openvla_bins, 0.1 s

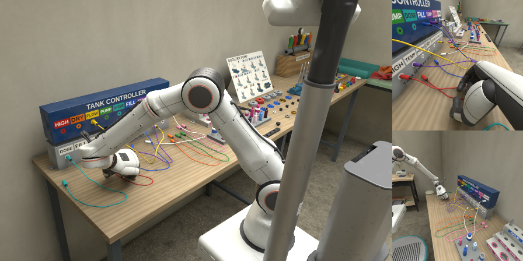R -316 168 1215, -37 56 74, 78 -25 57, 6, tips 24 47 155, 25 86 157, 9 62 105, -14 57 94, -30 56 84. Base. Camera 746, 6 -88 -46

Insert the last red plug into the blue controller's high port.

127 131 131 128 128 128 11 128 128 128 128 128 128 128 128 128 128 128 128 128 128 128 128 128 128
